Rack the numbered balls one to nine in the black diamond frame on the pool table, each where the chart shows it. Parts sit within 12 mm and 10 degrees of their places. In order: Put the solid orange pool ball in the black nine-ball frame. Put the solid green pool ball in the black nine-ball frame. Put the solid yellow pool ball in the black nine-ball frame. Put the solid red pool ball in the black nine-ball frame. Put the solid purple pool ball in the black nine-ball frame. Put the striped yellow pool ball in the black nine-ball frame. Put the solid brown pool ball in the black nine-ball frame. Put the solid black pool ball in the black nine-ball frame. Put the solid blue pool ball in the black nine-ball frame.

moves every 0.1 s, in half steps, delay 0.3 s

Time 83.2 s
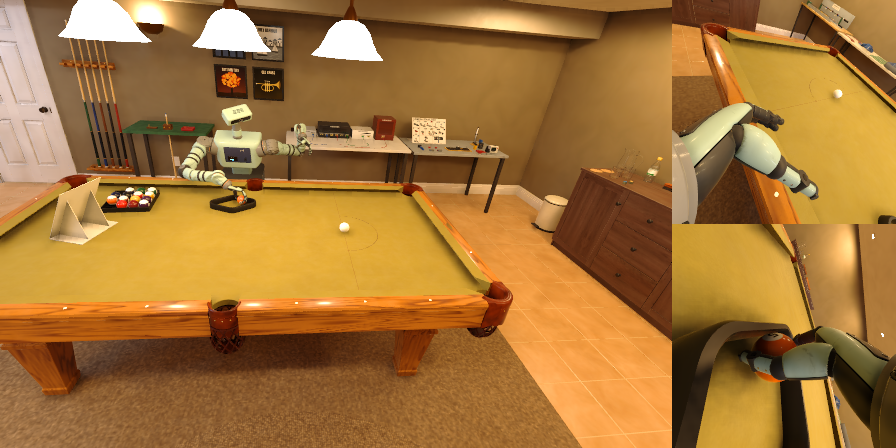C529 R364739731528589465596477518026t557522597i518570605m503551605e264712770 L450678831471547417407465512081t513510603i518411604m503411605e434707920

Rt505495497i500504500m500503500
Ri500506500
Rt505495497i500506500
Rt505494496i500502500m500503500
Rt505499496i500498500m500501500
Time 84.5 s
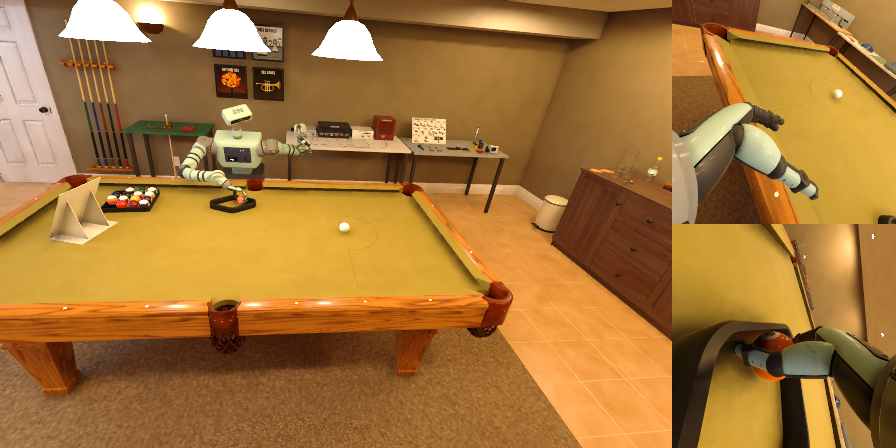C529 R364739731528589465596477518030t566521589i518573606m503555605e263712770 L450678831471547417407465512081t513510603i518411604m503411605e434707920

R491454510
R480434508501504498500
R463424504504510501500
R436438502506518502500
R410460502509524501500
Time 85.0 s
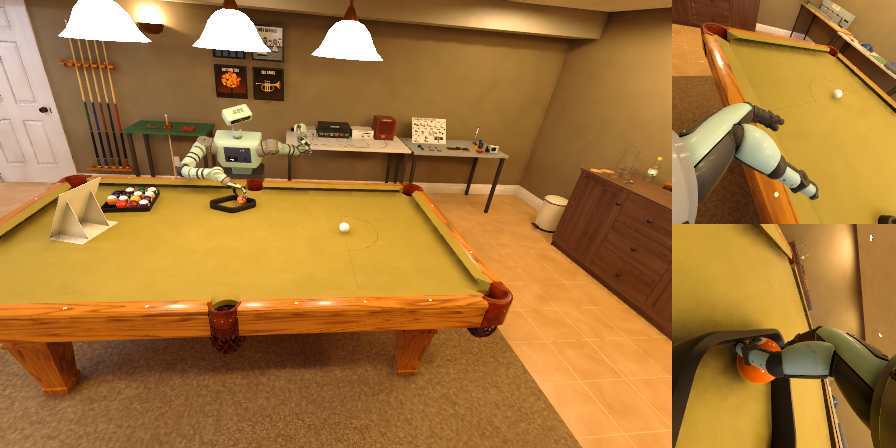C529 R362732732529589464596476518030t566521589i518573606m503555605e262710770 L450678831471547417407465512081t513510603i518411604m503411605e434707920

R395480502512526501500
R389496500512528501500
R390504498509528501500
R392506500511528502500
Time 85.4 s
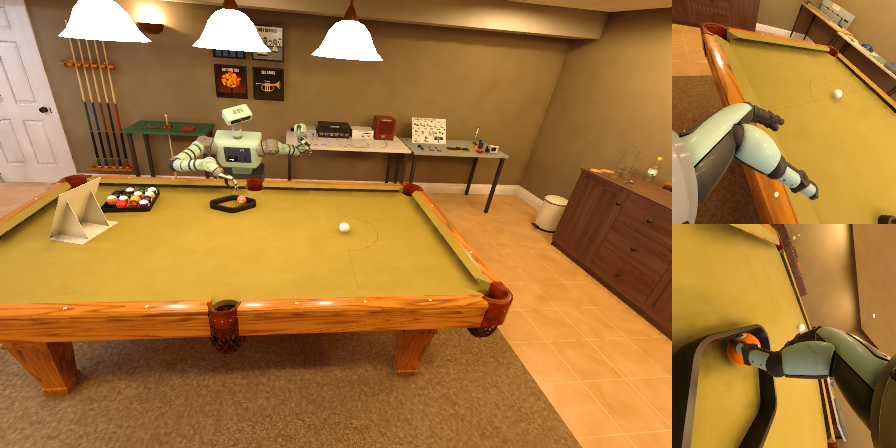C529 R347720733523591465597476502030t566521589i518573606m503555605e250701770 L450678831471547416407465512081t513510603i518411604m503411605e434707920

R391504501512528501500
R389504500511528502500
R389504500511528502500
R391504501511528502500
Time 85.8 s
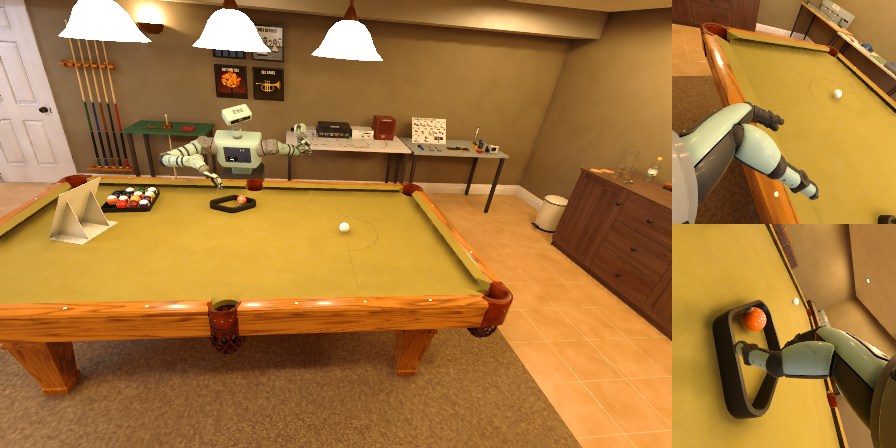C529 R323720732516593468595477479030t566521589i518573606m503555605e230697778 L450678831471547416407465512081t513510603i518411604m503411605e434707919

R391504501511528502500
R391506501512528501500
R391504501512528501500
R391504501511528502500
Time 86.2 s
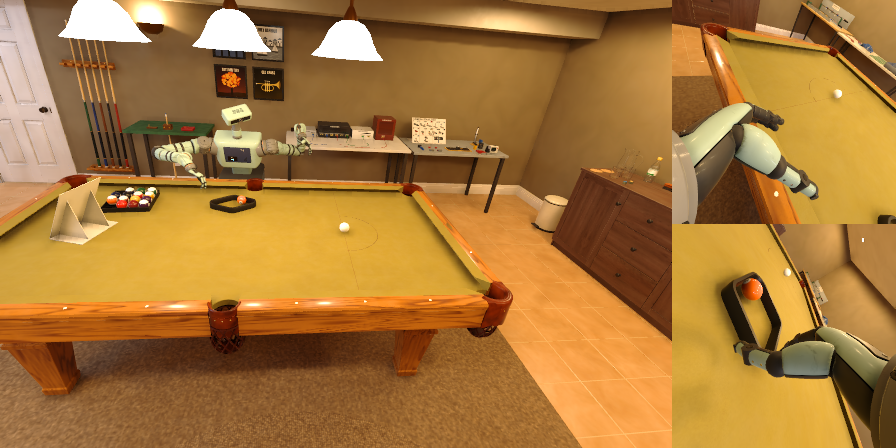C529 R298720732508596472589480458030t566521589i518573606m503555605e214691791 L450678831471547416407465512081t513510603i518411604m503411605e434707919

R391504501511528502500
R392502502511530502500
R391502504511530502500
R391502504511528502500
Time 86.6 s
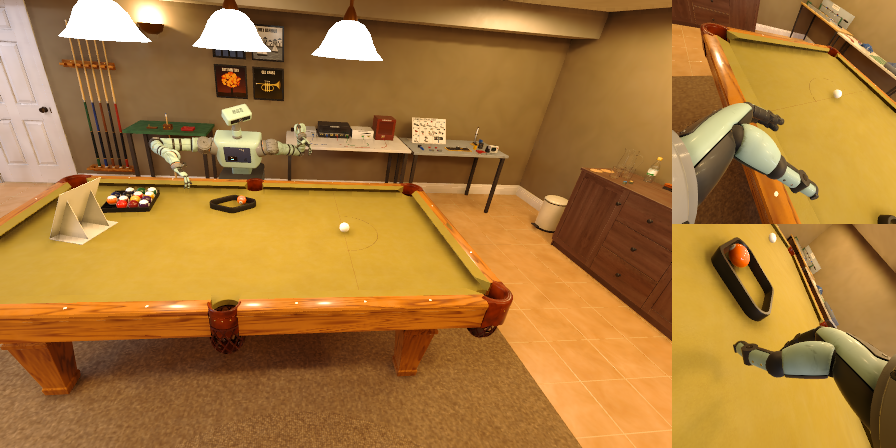C529 R274721733503598479577485439030t566521589i518573606m503555605e204681806 L450678831471547416407465512081t513510603i518411604m503411605e434707919

R392502502509528504500
R392502502509528504500
R391502504511530502500
R391502504509530501500
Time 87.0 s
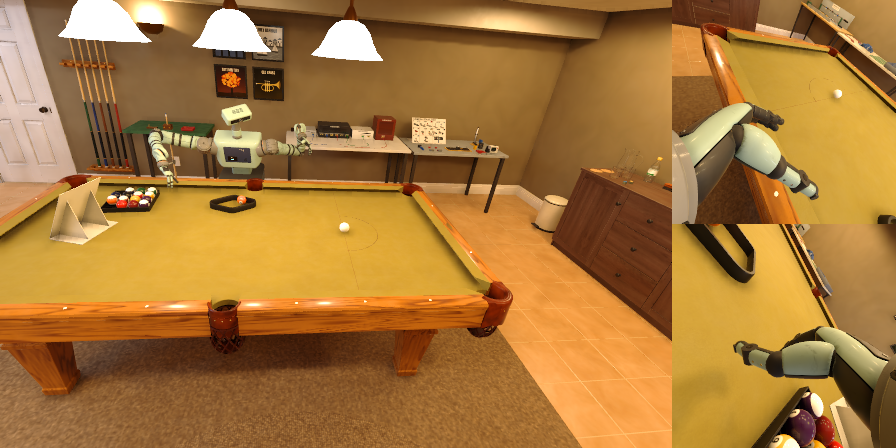C529 R250721733498599487562491422030t566521589i518573606m503555605e201670819 L450678832471547416407465512081t513510603i518411604m503411605e434707919

R391502504509528501500
R393504505511528502500
R394506503511530502500
R400512505511528502500
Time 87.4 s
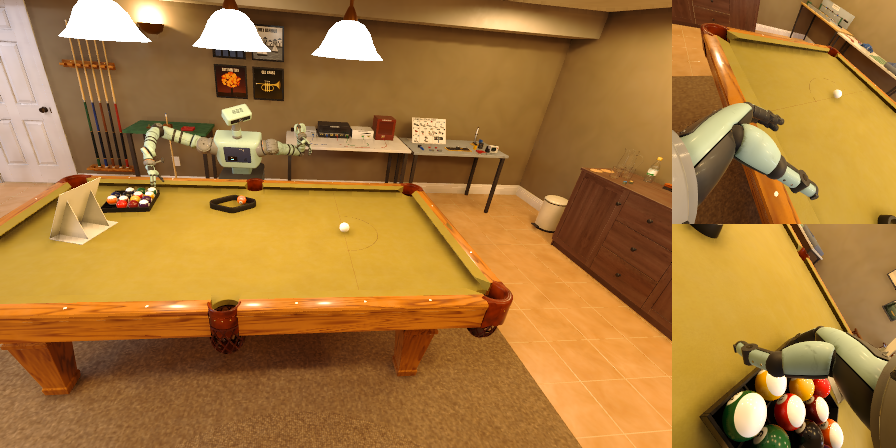C529 R225721734496600495543497410030t566521589i518573606m503555605e201662825 L450678831471547417407465512081t513510603i518411604m503411605e434707919

R420524504508520503500
R445532504503512502500
R472524503
hold
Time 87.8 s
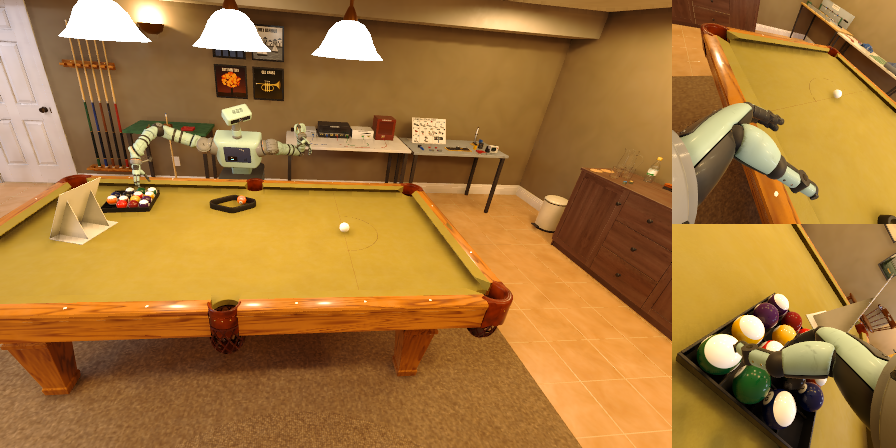C529 R203723735495600504523505403030t566521589i518573606m503555605e201662826 L450678831471547417407465512081t513510603i518411604m503411605e434707919

hold
hold
hold
hold
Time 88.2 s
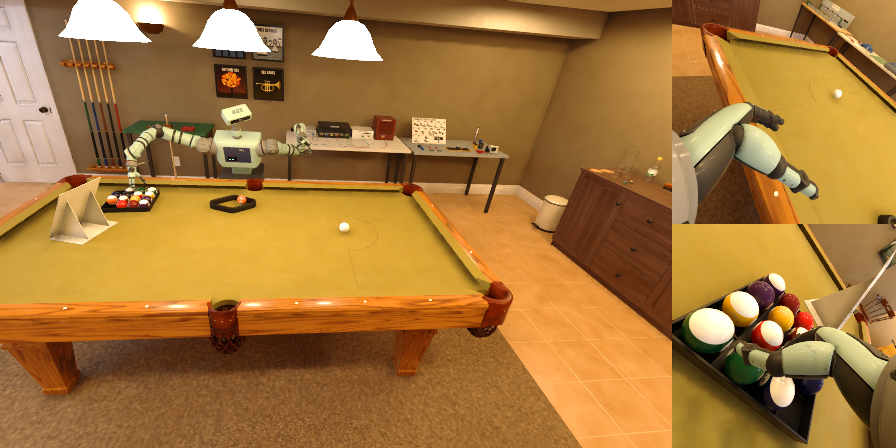C529 R197727735495600505520506402030t566521589i518573606m503555605e201664825 L450678831471547417407465512081t513510603i518411604m503411605e434707919

hold
R502502501
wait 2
R505524503504506508500
R508548503509510516500
R505544503
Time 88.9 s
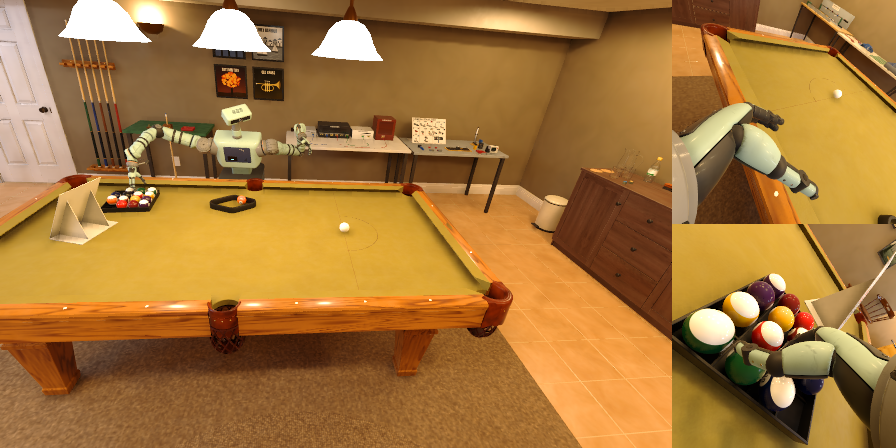C529 R197727735495600505520506402030t566521589i518573606m503555605e201664825 L450678831471547417407465512081t513510603i518411604m503411605e434707919

R501530506502502504500
R500522507
R502518508
R503514507
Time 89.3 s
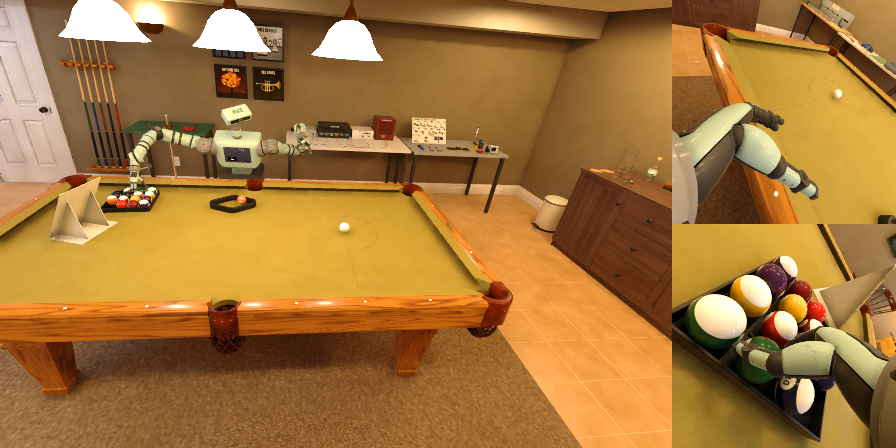C529 R198735735488599510515511402030t566521589i518573606m503555605e200667823 L450678831471547417407465512081t513510603i518411604m503411605e434707919

R504512505
hold
hold
Ri499501500
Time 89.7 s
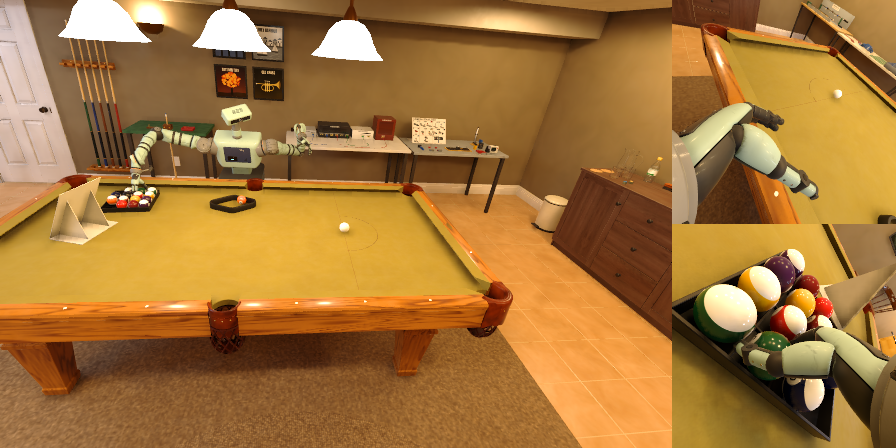C529 R198739736488599510514512402030t566521589i518573606m503555605e200668823 L450678832471547416407465512081t513510603i518411604m503411605e434707919

hold
hold
hold
Rt499500500i501501499
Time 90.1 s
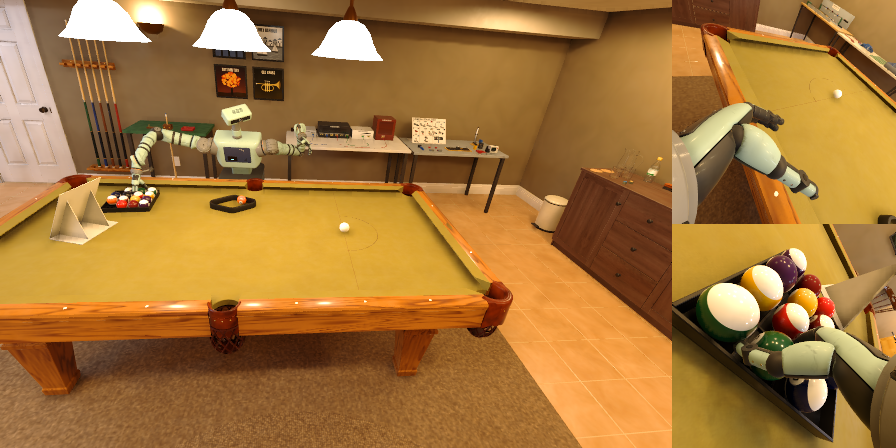C529 R198739737488599510514512402030t566521589i518573606m503555605e200668823 L450678831471547417407465512081t513510603i518411604m503411605e434707919

hold
hold
hold
Ri500500501
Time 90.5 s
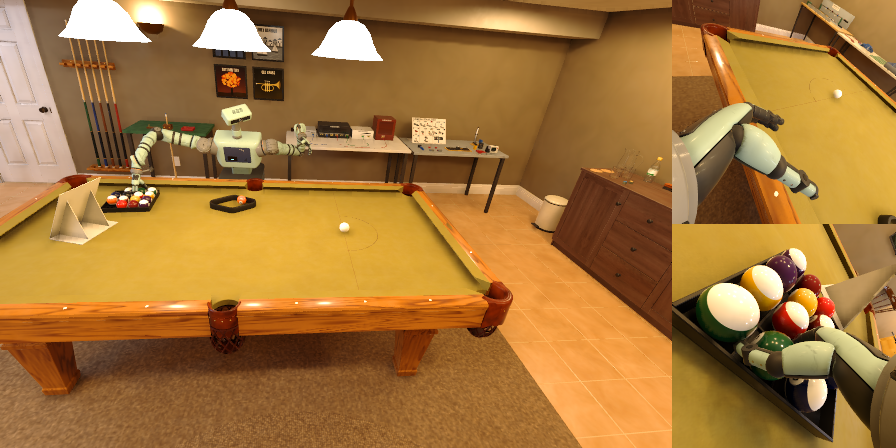C529 R198739737488599510514512402030t566522589i518573605m503555605e200668823 L450678831471547417407465512081t513510603i518411604m503411605e434707919

hold
Rt493503505m500497500
R501502503t493502505i500494500
Rt493502505
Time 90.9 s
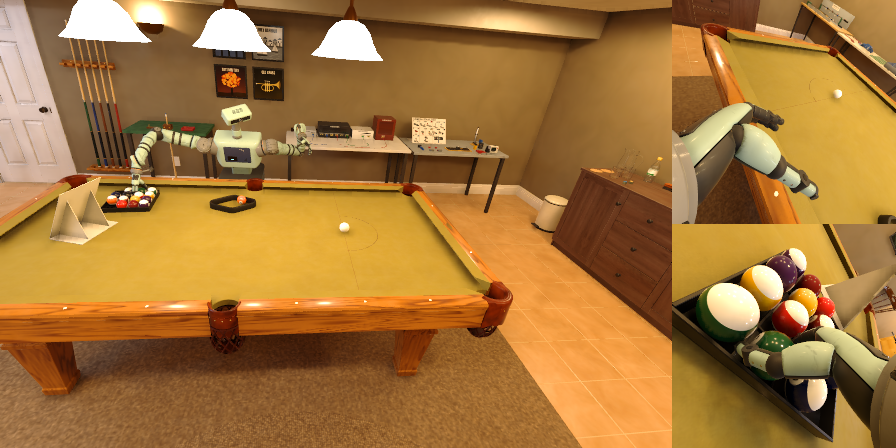C529 R198739737488599510514512402030t565522589i518573605m503555605e200668823 L450678831471547417407465512081t513510603i518411604m503411605e434707919

Rt493503504
Rt492504504
Rt492505504
Ri500497500m501498499
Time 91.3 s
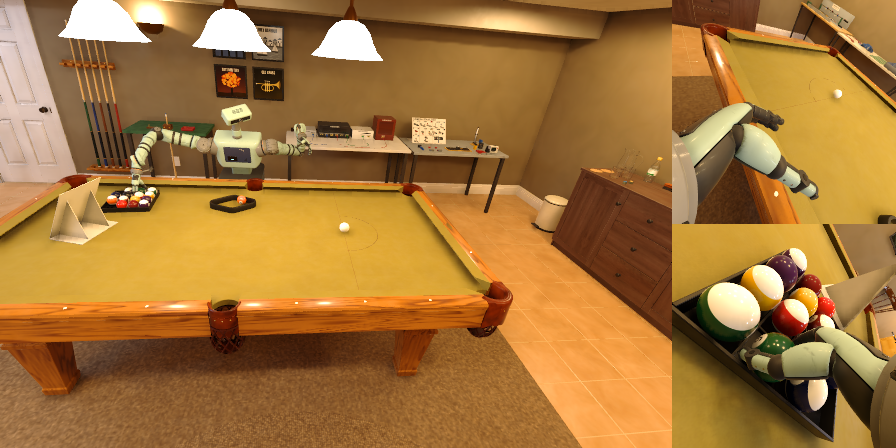C529 R199739737488599510514512402026t559522594i518570605m503553605e200668823 L450678831471547417407465512081t513510603i518411604m503411605e434707919

Rt496507501i500495500
Rt499508499m501497498
Rt501508498m501496498
hold
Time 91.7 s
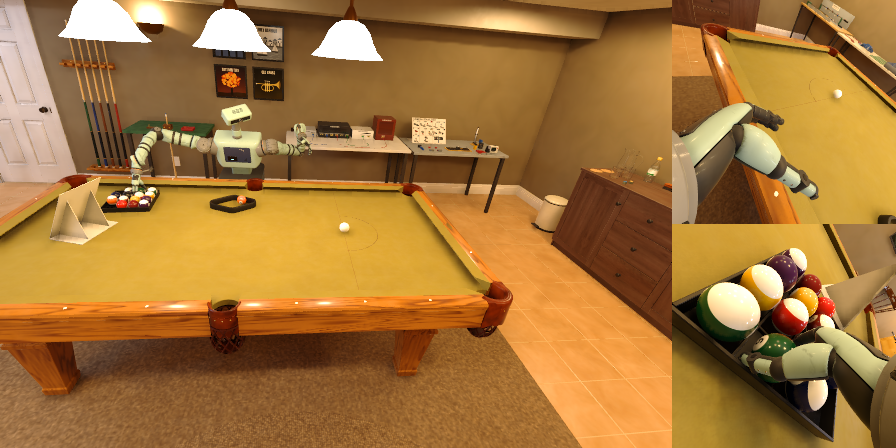C529 R199739737488599510514512402028t555521597i518571605m503554606e200668823 L450678831471547417407465512081t513510603i518411604m503411605e434707919

hold
hold
hold
R501498503
